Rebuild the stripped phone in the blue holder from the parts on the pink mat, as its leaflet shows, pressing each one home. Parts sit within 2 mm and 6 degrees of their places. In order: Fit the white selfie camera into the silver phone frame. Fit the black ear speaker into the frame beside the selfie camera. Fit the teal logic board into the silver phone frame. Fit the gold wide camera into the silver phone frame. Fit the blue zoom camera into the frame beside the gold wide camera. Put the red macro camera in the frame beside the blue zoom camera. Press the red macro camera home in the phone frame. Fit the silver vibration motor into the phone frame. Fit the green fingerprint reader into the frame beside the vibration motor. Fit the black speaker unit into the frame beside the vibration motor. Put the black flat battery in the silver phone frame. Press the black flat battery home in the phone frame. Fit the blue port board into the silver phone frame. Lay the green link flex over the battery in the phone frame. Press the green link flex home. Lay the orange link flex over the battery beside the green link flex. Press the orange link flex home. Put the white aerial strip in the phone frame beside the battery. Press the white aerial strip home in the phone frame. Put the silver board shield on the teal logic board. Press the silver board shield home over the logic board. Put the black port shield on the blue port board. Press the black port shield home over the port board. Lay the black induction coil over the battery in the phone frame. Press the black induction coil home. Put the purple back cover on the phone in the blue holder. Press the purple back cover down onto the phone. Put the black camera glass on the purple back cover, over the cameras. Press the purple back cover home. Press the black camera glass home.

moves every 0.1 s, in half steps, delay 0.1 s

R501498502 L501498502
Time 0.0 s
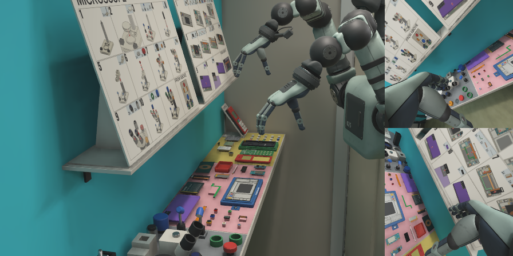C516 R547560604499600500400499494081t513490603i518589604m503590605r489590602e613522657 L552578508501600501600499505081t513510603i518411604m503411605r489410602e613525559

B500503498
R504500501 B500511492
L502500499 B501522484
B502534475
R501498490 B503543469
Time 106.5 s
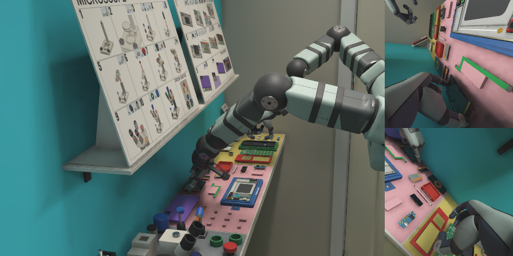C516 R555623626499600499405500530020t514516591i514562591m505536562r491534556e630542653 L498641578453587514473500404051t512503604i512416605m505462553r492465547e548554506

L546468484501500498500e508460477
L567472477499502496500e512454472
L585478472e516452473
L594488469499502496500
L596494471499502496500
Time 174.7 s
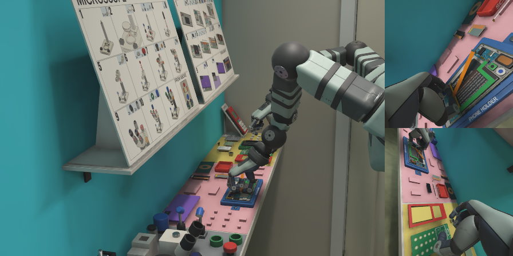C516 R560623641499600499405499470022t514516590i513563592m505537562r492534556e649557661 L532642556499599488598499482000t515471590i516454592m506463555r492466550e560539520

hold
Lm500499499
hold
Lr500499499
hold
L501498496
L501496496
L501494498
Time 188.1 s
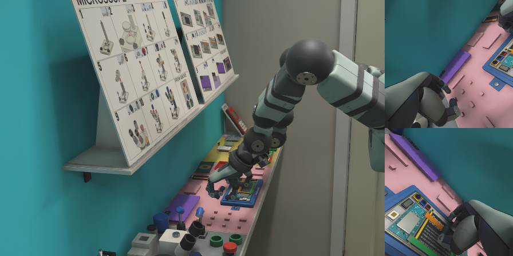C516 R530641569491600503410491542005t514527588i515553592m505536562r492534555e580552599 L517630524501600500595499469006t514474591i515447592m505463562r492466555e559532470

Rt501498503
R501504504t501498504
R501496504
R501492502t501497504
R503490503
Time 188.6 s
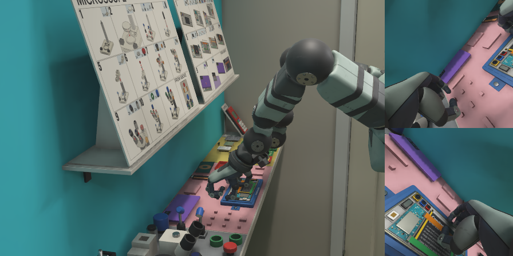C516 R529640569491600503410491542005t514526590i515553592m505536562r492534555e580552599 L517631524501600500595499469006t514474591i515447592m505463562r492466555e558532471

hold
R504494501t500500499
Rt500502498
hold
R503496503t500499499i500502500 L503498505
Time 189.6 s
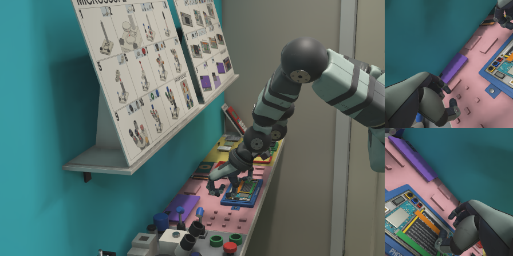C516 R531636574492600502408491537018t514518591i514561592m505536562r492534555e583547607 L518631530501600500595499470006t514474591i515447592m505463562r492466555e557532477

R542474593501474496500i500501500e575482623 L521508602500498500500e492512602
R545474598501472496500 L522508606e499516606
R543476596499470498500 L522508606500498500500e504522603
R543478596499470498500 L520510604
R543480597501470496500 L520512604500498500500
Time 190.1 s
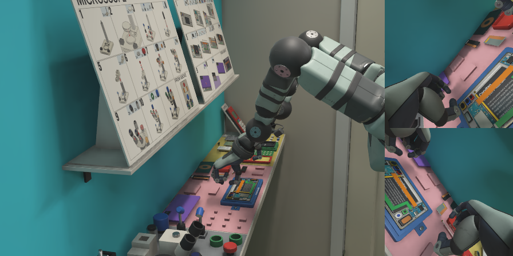C516 R541629598494600501401494514021t513515591i514563592m505536562r492534555e604544639 L523633556501600500596499471006t514474591i515447592m505463562r492466555e556535503

R543482597501470496500 L520514604
R543482596499470496500 L521514602501498502500
R543484596501470496500 L521516602501498502500
R540486593501472496500 L520518599500498500500e518566574
R535488581501474496500 L517522586500498500500e508578559
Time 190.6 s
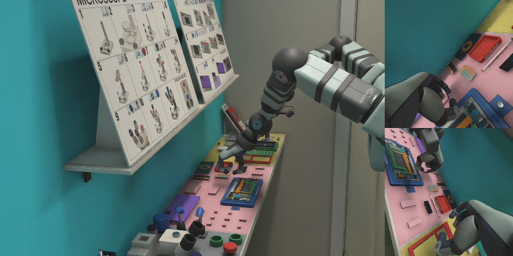C516 R553624624497600500401497487022t513515591i514563592m505536562r492534555e636552658 L528638584501600500596499473006t514474591i515447592m505463562r492466555e562544527

R529492566501478498500 L512524568e509574548
R522496548501484498500 L508522546e510558536
R517500530501490498500 L507520527e504550522
R509500513 L504516509e499534510
L500510500e498522506
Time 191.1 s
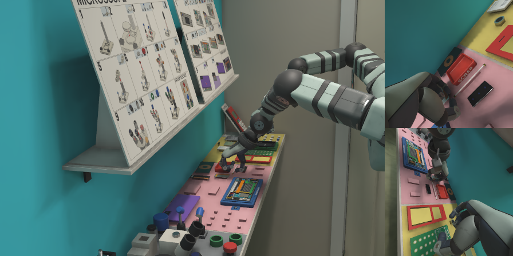C516 R559623641499600499405498470022t513515591i514563592m505536562r492534555e649559661 L531644601501600499597499474006t514474591i515447592m505463562r492466555e564560538

L501504498e498514501
Le499508502
hold
hold
hold
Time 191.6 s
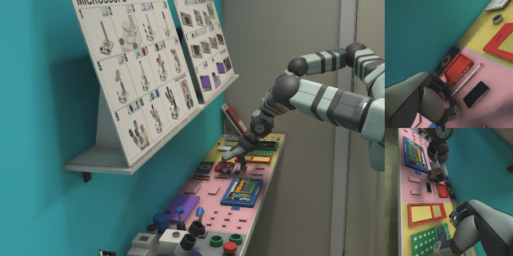C516 R560623642499600499405499469022t513515591i514563592m505536562r492534555e649559661 L531645602501600499597499474006t514474591i515447592m505463562r492466555e564563538

hold
R501498496 L502498494
R500498494 L500498494
hold
hold
hold
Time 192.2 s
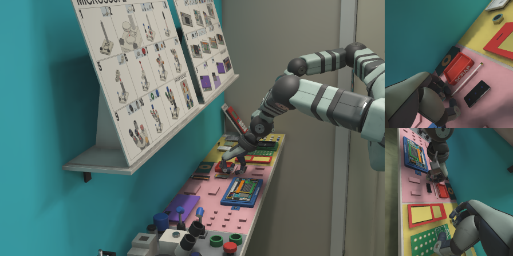C516 R559623641499600499405499469022t513515591i514563592m505536562r492534555e649559661 L531645601501600500597499474006t514474591i515447592m505463562r492466555e563563538

L503496497500498500500t500498500i500502500
Lt500495500i500505500
Li500505500e497510497
L503498497i500506500
Lt500497500i501506500
Li501506499
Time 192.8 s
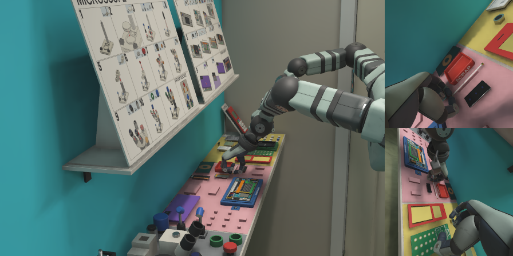C516 R559623641499600499405499469022t513515591i514563592m505536562r492534555e649559661 L531645601501600500597499475000t514469591i515453592m505463562r492466555e563563538

Lt500496500
Lt500496499
Lt500500499
Lt501498497i501504498m500500499r500500499
Lt501497497i501504497m500500497r500500497
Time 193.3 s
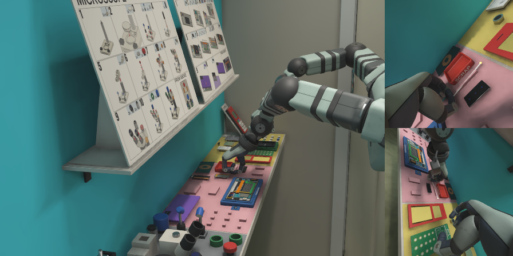C516 R559623641499600499405499469022t513515591i514563592m505536562r492534555e649559661 L531645601501600499597499475000t514468591i516457592m505463562r492466555e563563538

Lt501496498
L501494498i500503498m500500497
R501498496 L501490496i500503499m500500497r500500498
R494500490502492501500 L501482490r500500498
R486504484502482501500 L500474479
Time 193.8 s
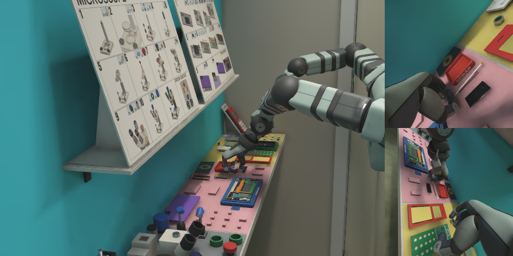C516 R559623641499600499405499469022t513515591i514563592m505536562r492534555e649559661 L531644601501600499597499475000t515468591i516458591m505463558r492466552e563563538

R474508474502474501500 L496470457m500500498r500499498e474478461
R468512466501468502500 L491472435500498500500e466472445
R465514463501464502500 L487476413500496500500e465462434
R467514463499462502500e439498489 L489480401500496500500
R466514465499462502500 L490486395
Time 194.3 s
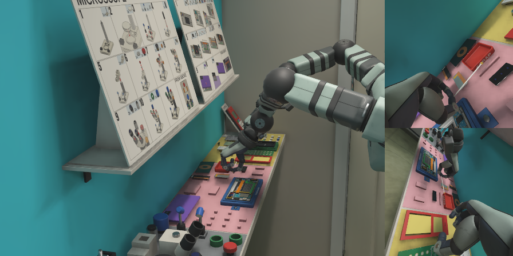C516 R551627634498600501417499444022t513515591i514563592m505536562r492534555e638555659 L529637586501600500597499476000t515468591i516458591m505463556r492465549e556555526

R466516465502462501500 L490494397498496499500
R464514465502462501500 L490504410
R464514465501464502500 L492510425
R466514465501464502500 L495514451
R468516466501464502500 L498514470500498500500
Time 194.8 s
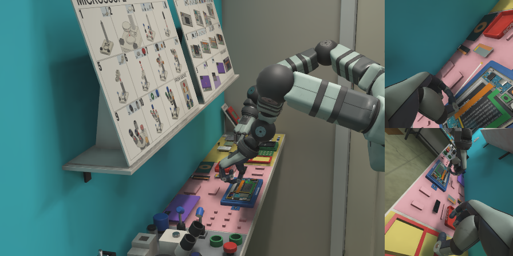C516 R542631625497600501441499419022t513515591i514563592m505536562r492534555e621554654 L526638563501600499598499478000t515468591i516458591m505463556r492465549e549550506

R468518466501464502500 L502510486
R468518468501464502500 Lt500495497i500502499m500500499r499499499
R475516472500472500500
R483514479500482500500
R493508488500490500500
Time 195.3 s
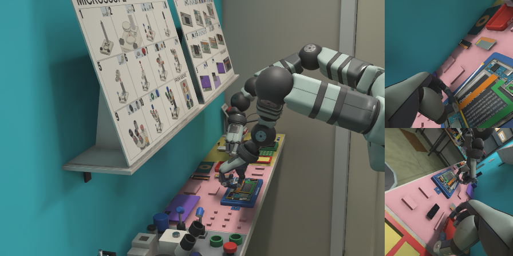C516 R534636617496600500468499405022t513515591i514563592m505536562r492534555e605556645 L526639561501600499598499479000t514468591i516458591m505463555r491464549e548551504

hold
hold
hold
L499500498497502489500
L498502499494504477500
L498502499494504471500
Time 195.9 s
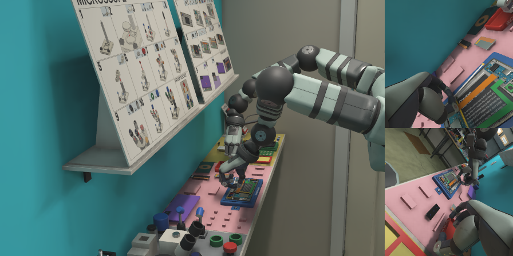C516 R533637616496600500471499404022t513515591i514563592m505536562r492534555e603557644 L526639561504600498598496479000t514468591i516458591m505463555r491464548e548551503

L499502498496504472500
L499502498496506472500
L499502498493506473500
L500502500493504473500
L500504500493504475500
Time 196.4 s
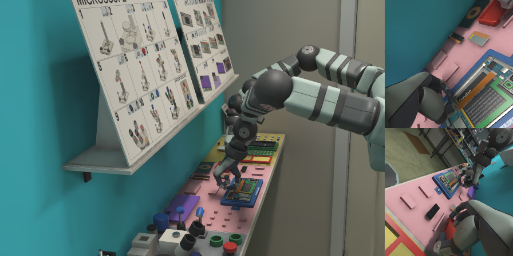C516 R533637616496600500470499404022t513515591i514563592m505536562r492534555e603557644 L526640560529595492592470475000t514468591i516458591m505463555r491464548e547552502

L501502498496502484500
hold
hold
L501500498501498498500
L499504498502498494500
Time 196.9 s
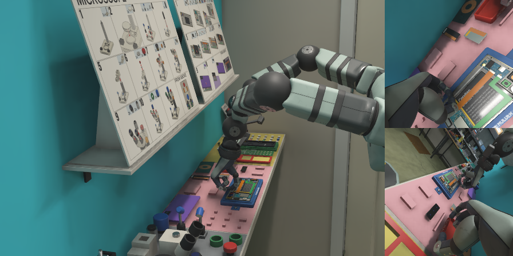C516 R533637616496600500470499404022t513515591i514563592m505536562r492534555e603557644 L526641561540591488587458475000t514468591i516458591m505463555r491464548e547554504

hold
L501502498i500502500
hold
L502500499t501494496
hold
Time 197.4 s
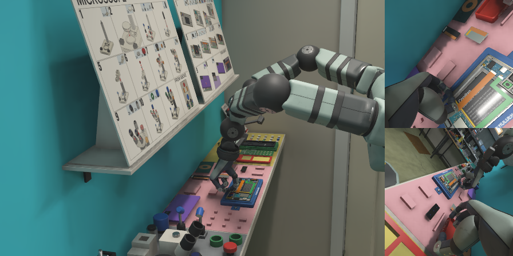C516 R533637616496600500470499404022t513515591i514563592m505536562r492534555e603557644 L526642561542590489587456475000t514468591i516458592m505463555r491464548e547555504

hold
hold
hold
L501502498
hold
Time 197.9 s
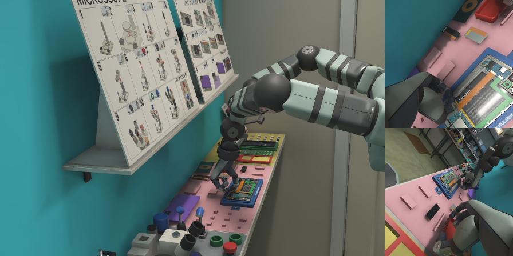C516 R533637616496600500470499404022t513515591i514563592m505536562r492534555e603557644 L526642561542590489587456475000t514468591i516457592m505463555r491464548e547555504

hold
hold
L503498497504498509500
L505496497507496519500e496502484
L505496497509496521500
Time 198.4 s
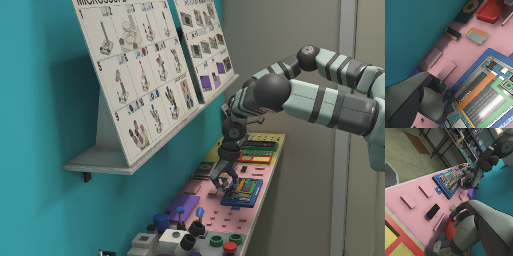C516 R533637616496600500470499404022t513515591i514563592m505536562r492534555e603557644 L525642561538592491589461476000t514468590i516457592m505463555r491464548e547554503

L503496497507496521500
L502496499507496521500t501496498i501504497
L502498499509496521500
L503500497509496521500
L503500497507496521500
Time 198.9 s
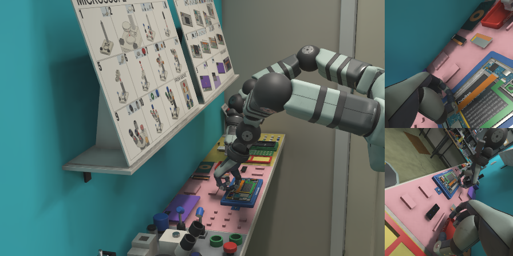C516 R533637616496600500470499404022t513515591i514563592m505536562r492534555e603557644 L525641561518598500596482477000t514467590i516457593m505463555r491464548e546553499

hold
hold
Lt501497499
hold
L502498499501500502500
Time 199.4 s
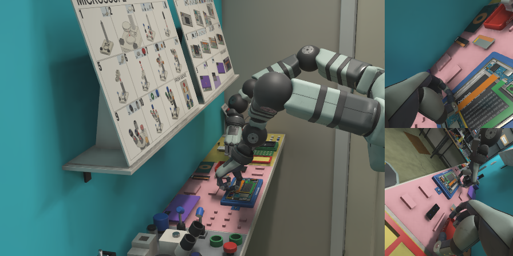C516 R533637616496600500470499404022t513515591i514563592m505536562r492534555e603557644 L525642561513599501597487478000t514467590i516457593m505463555r491464548e547553500

L503498497505500512500
L503500497507500521500
L505500497509498526500
L505498497509498527500
L505498497509500527500
